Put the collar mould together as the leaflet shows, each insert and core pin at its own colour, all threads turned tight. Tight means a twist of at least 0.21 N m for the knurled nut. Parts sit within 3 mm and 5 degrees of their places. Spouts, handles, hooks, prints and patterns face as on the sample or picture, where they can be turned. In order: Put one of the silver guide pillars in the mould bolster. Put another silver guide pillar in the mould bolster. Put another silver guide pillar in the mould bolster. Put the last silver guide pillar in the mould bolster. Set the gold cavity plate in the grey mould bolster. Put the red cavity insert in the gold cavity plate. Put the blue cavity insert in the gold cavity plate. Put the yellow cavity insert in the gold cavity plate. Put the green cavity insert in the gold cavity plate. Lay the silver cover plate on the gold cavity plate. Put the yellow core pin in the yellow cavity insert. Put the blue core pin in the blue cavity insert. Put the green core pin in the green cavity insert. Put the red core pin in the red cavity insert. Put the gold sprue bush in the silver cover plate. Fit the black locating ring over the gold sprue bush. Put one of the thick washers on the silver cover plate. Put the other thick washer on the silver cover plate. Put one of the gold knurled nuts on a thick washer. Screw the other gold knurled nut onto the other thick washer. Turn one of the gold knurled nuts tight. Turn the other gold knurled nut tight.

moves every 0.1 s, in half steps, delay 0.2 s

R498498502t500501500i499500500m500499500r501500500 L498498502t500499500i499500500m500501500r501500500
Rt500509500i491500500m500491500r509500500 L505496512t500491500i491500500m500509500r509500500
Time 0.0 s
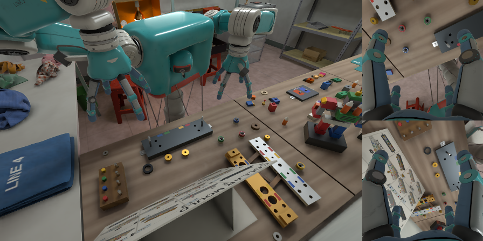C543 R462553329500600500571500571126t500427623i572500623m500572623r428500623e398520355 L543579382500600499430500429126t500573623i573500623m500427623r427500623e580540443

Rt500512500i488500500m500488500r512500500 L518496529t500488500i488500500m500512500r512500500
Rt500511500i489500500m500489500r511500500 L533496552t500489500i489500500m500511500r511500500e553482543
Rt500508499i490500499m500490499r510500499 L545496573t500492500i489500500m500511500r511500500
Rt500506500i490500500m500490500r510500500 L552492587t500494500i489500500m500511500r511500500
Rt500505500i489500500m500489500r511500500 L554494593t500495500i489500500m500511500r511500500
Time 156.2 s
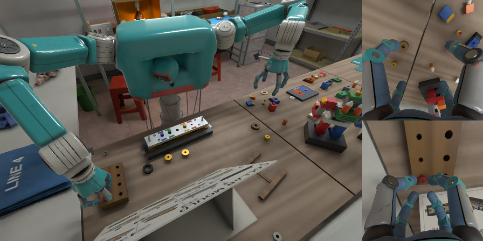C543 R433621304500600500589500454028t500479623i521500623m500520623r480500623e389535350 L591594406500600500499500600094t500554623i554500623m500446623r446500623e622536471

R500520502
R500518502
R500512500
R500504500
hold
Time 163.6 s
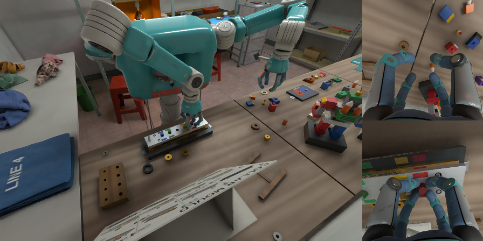C543 R507622381502600499590498456018t500485622i516500623m500516623r484500623e454523361 L591594406500600500499500600032t500523622i522500622m500478621r478500621e622536471

R494462498r499500500 L496516476500482500500
R467454490t500499501e460462499 L496522468500478498500t500501500
R435456482 L496526462500476498500
R414462475 L496526462500474500500e505522456
R406470472 L496526462500474500500
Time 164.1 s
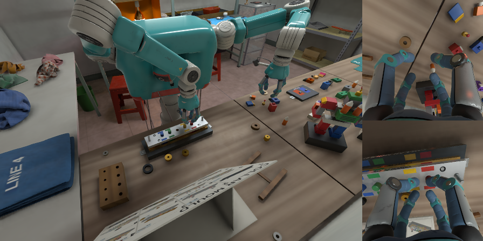C543 R502614379502600499590497456020t500483623i517500623m500517623r483500623e449518361 L591598401500600500485500599040t500527623i527500623m500473623r473500623e624539466

R404476472500500502500 L496524462498476500500
R404478472e401480494 L496526464500476500500
R404478472e398482503 L496526464500474498500
R404476472e392488507 L496526464498474498500
R404478470e387496513 L498526462498474500500
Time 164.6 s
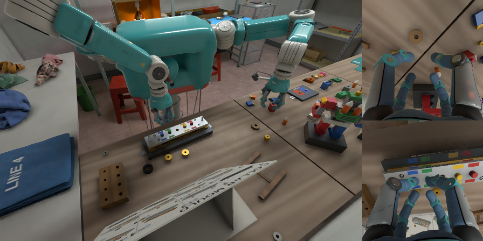C543 R478608372502600499590498456020t500483623i517500623m500517623r483500623e423510357 L590605391500600501464499593040t500527623i527500623m500473623r473500623e625546454

R404478470e383504522 L498526464500474500500
R404478470502500502500e386508531 L496526464500474500500
R404478468 L496526464500476498500
R404478470 L496528466500476500500
R404478470 L498528466498474500500
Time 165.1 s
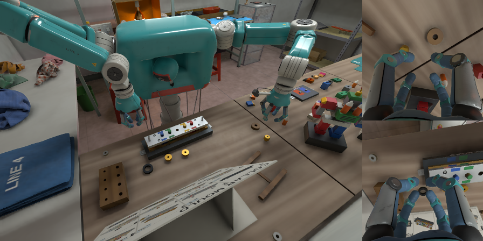C543 R451602363502600500590498456020t500483623i517500623m500517623r483500623e390509363 L589613380500600500441500581040t500527623i527500623m500473623r473500623e624553443

R406480472 L498530468498474500500
R404480474 L496530470500476498500
R408478476 L497530478500484500500
R416480479500500502500 L499528488500492500500
R435484486 L500516496
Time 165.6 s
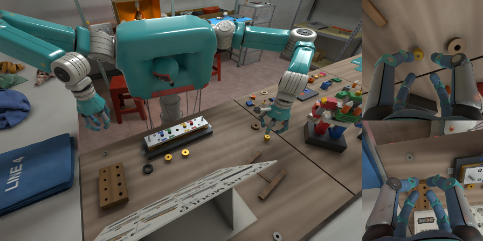C543 R424597355501600500590499456020t500483623i517500623m500517623r483500623e360518379 L588622371500600501424500565040t500527623i527500623m500473623r473500623e621560434

R457490491 L500504500
R480494497498500502500
R494496500
hold
hold
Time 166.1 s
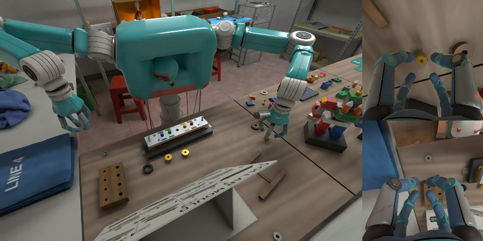C543 R409594352500600500590500456020t500483623i517500623m500517623r483500623e349526390 L588626369500600501422500562040t500527623i527500623m500473623r473500623e620562432

L500508500498500500500
L500518498
L500522500
L498522500
L498518500
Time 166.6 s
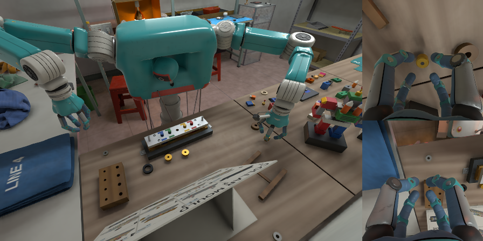C543 R409594352500600500590500456020t500483623i517500623m500517623r483500623e349526390 L588629368500600500421500562040t500527623i527500623m500473623r473500623e620563432

L500512500
hold
L500500502
hold
hold
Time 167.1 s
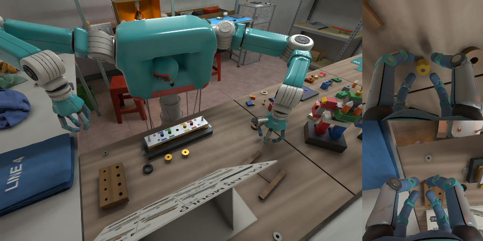C543 R409594352500600500590500456020t500483623i517500623m500517623r483500623e349526390 L588633368500600500422500562040t500527623i527500623m500473623r473500623e620566432

Lt500496500i496500500m500504500r504500500
Lt500488500i488500500m500512500r512500500
Lt500488500i488500500m500512500
Lt500498499i496500499m500504499r504500499
Lt500493496i488500494m500512494r512500494
Lt500487493i481500489m500520489r519500490
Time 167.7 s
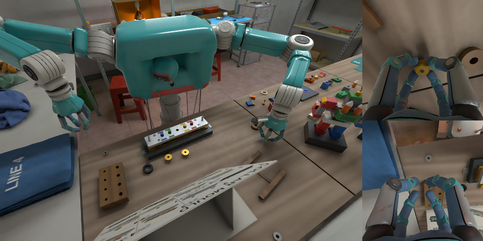C543 R409594352500600500590500456020t500483623i517500623m500517623r483500623e349526390 L588634368500600500422500562023t500518623i519500624m500481624r481500623e620566432

L500494500t500483491i476500486m500524486r523500486
L500480500t500485492m500522487r522500487
L496462502t500485492i478500487
L478446503500498500500
L454438503500496500500
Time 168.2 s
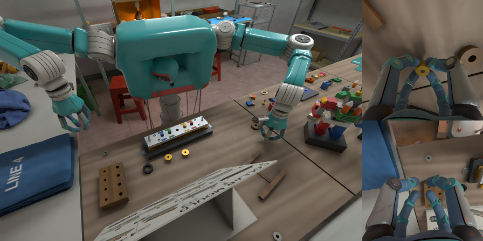C543 R409594352500600500590500456020t500483623i517500623m500517623r483500623e349526390 L588631368500600500421500562018t500516622i516500622m500484622r484500622e620565432

L428448505500496500500
L410462506500496500500
L402472506500494500500
L398480507500494500500
L396486507500494500500
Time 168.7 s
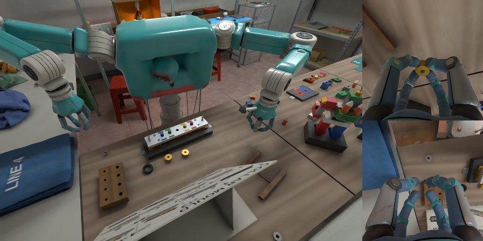C543 R409594352500600500590500456020t500483623i517500623m500517623r483500623e349526390 L571618369500600500419500559018t500516622i516500622m500484622r484500622e617561427

L396488507500494500500
L398488507500496500500e448502435
L398488507500496500500
L396486507500494500500
L396486507500494500500
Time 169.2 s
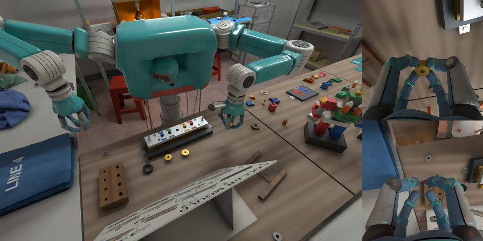C543 R409594352500600500590500456020t500483623i517500623m500517623r483500623e349527390 L542615371500600500416500555018t500516622i516500622m500484622r484500622e606563409

L398488509500494500500
L398490509500494502500
L398490507500496502500
L398492507500496500500
L402496506500494500500
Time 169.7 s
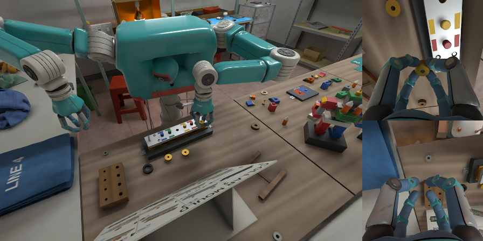C543 R409594352500600500590500456020t500483623i517500623m500517623r483500623e349527390 L513613372500600500413500550018t500516622i516500622m500484622r484500622e585563393

L412500506
L442510506
L470518504498498500500
L490512501
L498502500
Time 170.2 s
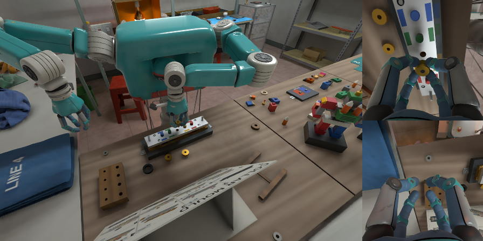C543 R409594352500600500590500456020t500483623i517500623m500517623r483500623e349527390 L492614373500600501412500548018t500516622i516500622m500484622r484500622e563564385

L500498502
hold
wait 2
L500504500
L500510500
L500512500
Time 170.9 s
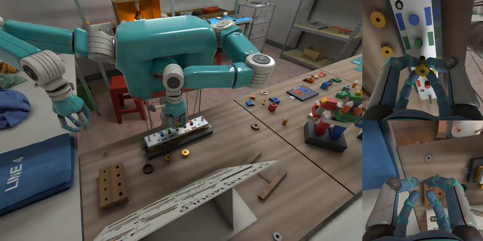C543 R409594352500600500590500456020t500483623i517500623m500517623r483500623e349527390 L491616373500600500412500547018t500516622i516500622m500484622r484500622e562565385

L500512502
L500512502
L500514502
L500512502
L500508502
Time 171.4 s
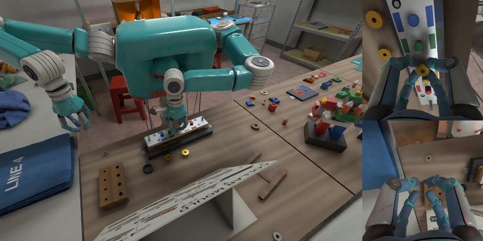C543 R409594352500600500590500456020t500483623i517500623m500517623r483500623e349527390 L491620373500600500412500547018t500516622i516500622m500484622r484500622e562567385

L500504502
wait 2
Lt500492496i488500495m500511495r511500495
Lt500499500i499500500m500501500r501500500
Lt500502500i501500500m500499500r499500500
Lt500503500i503500500m500498500r498500500
L500500500m500498500r498500500
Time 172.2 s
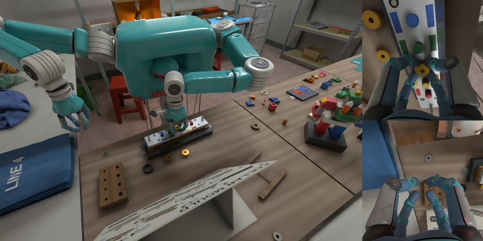C543 R409594352500600500590500456020t500483623i517500623m500517623r483500623e349527390 L491622373500600500412500547020t500517622i517500622m500483622r483500622e562568385

Lm500498500
Lt500501500i502500500m500498500r498500500
Lt500501500m500498500
L500490502m500498500
L500476502t500501500r499500500
L512462493t500501500i502500500m500498500r499500500
L533456482t500502501i502500501m500498501r498500501
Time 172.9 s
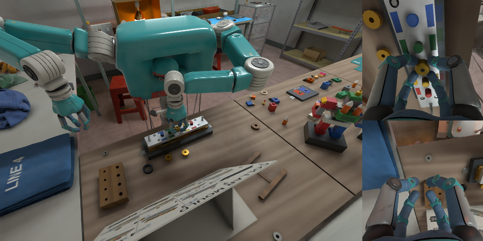C543 R409594352500600500590500456020t500483623i517500623m500517623r483500623e349527390 L491621373500600500412500547026t500519622i520500622m500480622r480500622e562568385

L552456471
L568464464t500502501
L572472461
L570476463i501500500r499500500
L556480470
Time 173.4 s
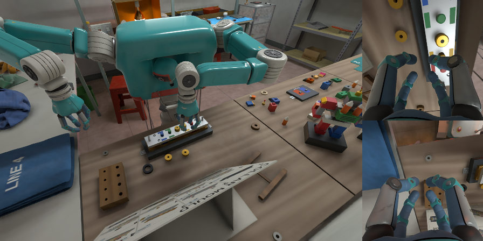C543 R409594352500600500590500456020t500483623i517500623m500517623r483500623e349527390 L502611367500600500412500547030t500521623i522500623m500478623r479500623e571562387

L539488479
L521492489
L508494495
L502496500
hold
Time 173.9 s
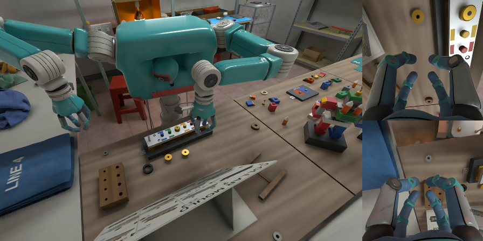C543 R409594352500600500590500456020t500483623i517500623m500517623r483500623e349527390 L515607360500600500412500547031t500522623i523500623m500478623r478500623e581559390

hold
B500500497
B499500489
B498500476
L496496504 B498499464
R496496504 B498498454
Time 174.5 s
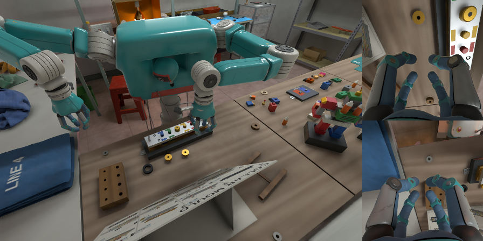C543 R407594353500600500589500454020t500483623i517500623m500517623r483500623e349527392 L514607359500600500413500548031t500522623i523500623m500478623r478500623e580559390

B497497445
L500500498 B496496436
R500498502 L498498500 B496494430
B496492425
R498500500 B495490421
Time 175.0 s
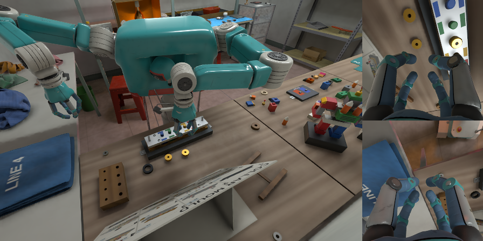C543 R393594369500600500580500440020t500483623i517500623m500517623r483500623e341527417 L499607357500600500422500562031t500522623i523500623m500478623r478500623e569559374

B495488419
B497485418
L498498500 B498483420
B499482429
R502496500 B499479439
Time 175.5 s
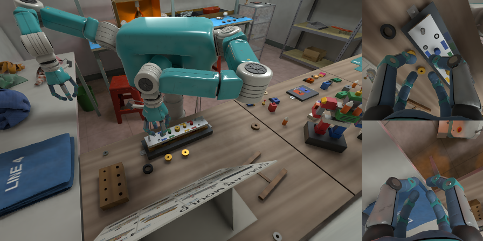C543 R374594401500600500558500419020t500483623i517500623m500517623r483500623e339527458 L471607358500600500444500583031t500522623i523500623m500478623r478500623e546559356

L502498500 B500477451
R500498498 B500475463
B500474477
B500473489
hold
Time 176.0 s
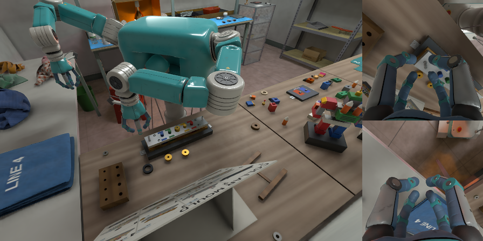C543 R366594422500600500542500409020t500483623i517500623m500517623r483500623e344527488 L454607361500600500461500592031t500522623i523500623m500478623r478500623e525559344

R500498502 L502496504
hold
hold
hold
hold
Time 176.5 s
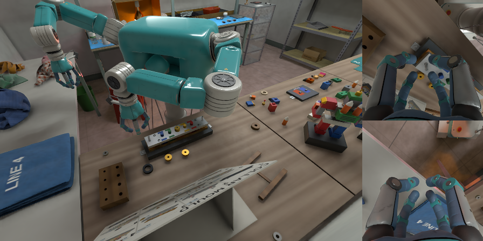C543 R366594423500600500540500409020t500483623i517500623m500517623r483500623e345527491 L453607361500600500462500593031t500522623i523500623m500478623r478500623e523559342

L505506488t500509500i508500500m500491500r491500500 B500500500
L510518473500498500500t500513500i512500500m500487500r487500500
L517530457500496500500t500511500r489500500
L524538442500494500500
L526546434500492500500
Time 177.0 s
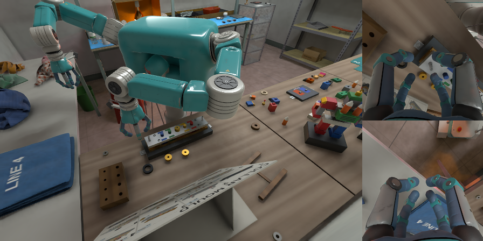C543 R366594423500600500540500409020t500483623i517500623m500517623r483500623e345527490 L455610357500600500461500592048t500532623i530500623m500470623r470500623e525560342

L524552432500494500500
L522552436500494500500
L521550449500494500500
L512542469
L505530488
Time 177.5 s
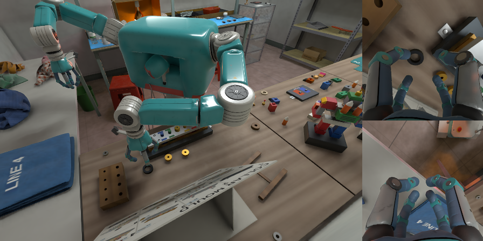C543 R366594423500600500540500409020t500483623i517500623m500517623r483500623e345527490 L461624339500600501455500589056t500535623i534500623m500465623r466500623e533567341

L502514498498500500500
hold
L500498502
hold
L500500502
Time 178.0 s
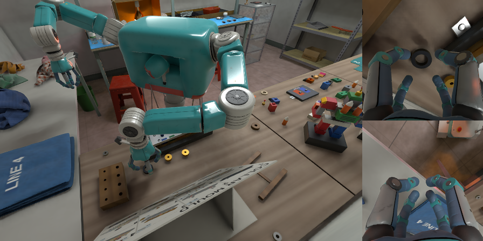C543 R366594423500600500540500409020t500483623i517500623m500517623r483500623e345527490 L462630336500600500455500589056t500535623i534500623m500465623r466500623e534570342

L500512500500500502500
L498526498
L500528500498500502500
L500520502
L500510502
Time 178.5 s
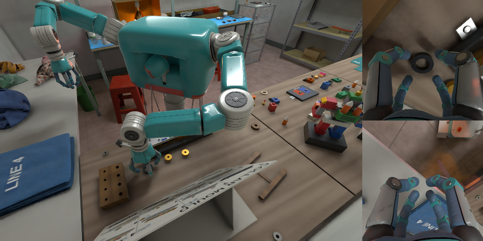C543 R366594423500600500540500409020t500483623i517500623m500517623r483500623e345527490 L462635335499600500454500589056t500535623i534500623m500465623r466500623e534572342

hold
hold
Lt500491500i492500500m500508500r508500500
Lt500488500i488500500m500512500r511500500
Lt500489500i488500500m500512500r512500500
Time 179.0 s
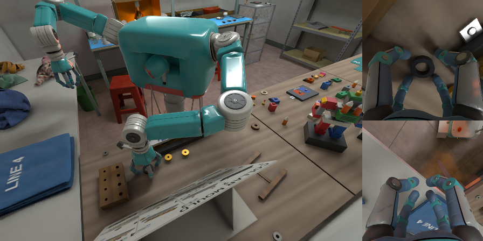C543 R366594423500600500540500409020t500483623i517500623m500517623r483500623e345527490 L462637335499600499454500589056t500535623i534500623m500465623r466500623e534573342

Li495500500m500505500r505500500
Lt500499500i496500500m500502500r505500500
Lt500495498i494500498m500506498r505500498
Lt500489495i484500493m500516493r514500494
Lt500483492i476500488m500524488r523500489
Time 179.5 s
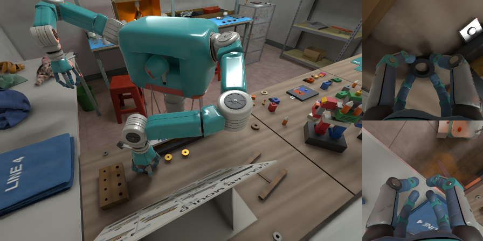C543 R366594423500600500540500409020t500483623i517500623m500517623r483500623e345527490 L462637335499600499455500589037t500524624i525500624m500474623r475500623e534573342

L502488502500498500500t500483492i476500488m500525488r523500489
L502470502500494500500m500524489
L507446508500488500500
L515426521500480500500
L529422538500474500500
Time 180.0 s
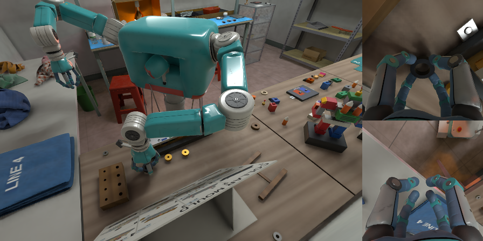C543 R366594423500600500540500409020t500483623i517500623m500517623r483500623e345527491 L462634336499600499453500588033t500522623i523500623m500476622r476500622e535572342

L544432555502470498500
L553444569502468498500
L557458576500470498500
L559468580500470498500
L559474580502468500500
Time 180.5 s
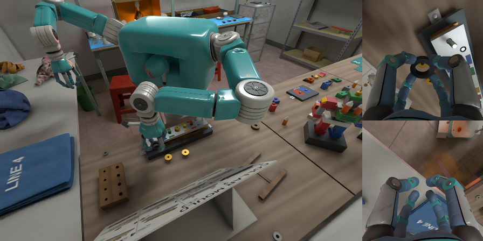C543 R366594423500600500540500409020t500483623i517500623m500517623r483500623e345527491 L473615350499600499431500572033t500522623i523500623m500476622r476500622e543564340

L559480578502470500500
L557486574502472498500
L544496559500478498500
L526510536500488500500
L513514517502494500500
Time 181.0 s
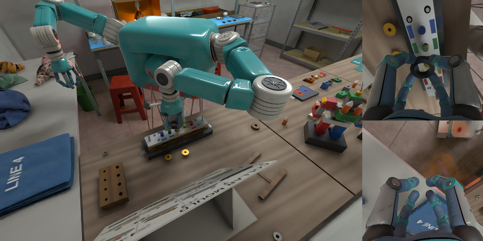C543 R366594423500600500540500409020t500483623i517500623m500517623r483500623e345527491 L487611369500600500415500552033t500522623i523500623m500476622r476500622e554561341

L504508506
hold
hold
hold
L500502500
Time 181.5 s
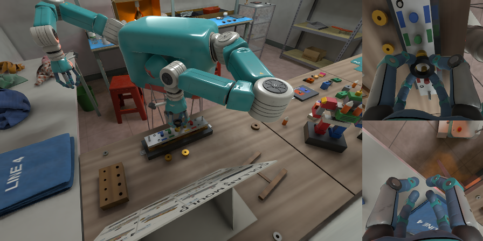C543 R366594423500600500540500409020t500483623i517500623m500517623r483500623e345527491 L491613374500600500412500547033t500522623i523500623m500476622r476500622e555563341

L498510498498500500500
L498514498496500502500
L498514500
L498514502
L498514500
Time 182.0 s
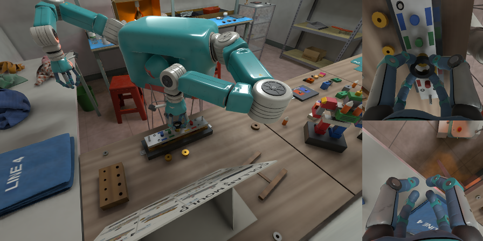C543 R366594423500600500540500409020t500483623i517500623m500517623r483500623e345527491 L490615373499600499412500547033t500522623i523500623m500476622r476500622e555565341

L500516500
L502518500
L502516502
L500510502
L500504502498500500500
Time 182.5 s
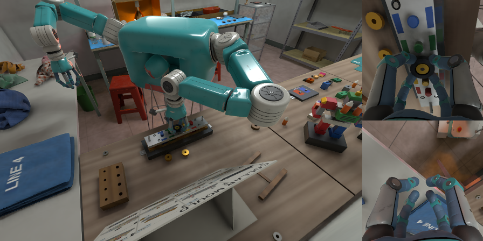C543 R366594423500600500540500409020t500483623i517500623m500517623r483500623e345527491 L490621373499600499412500547033t500522623i523500623m500476622r476500622e555568342

L500500500
hold
hold
Lt500492497i487500495m500512496r512500496
Lt500501500i499500500m500501500r501500500
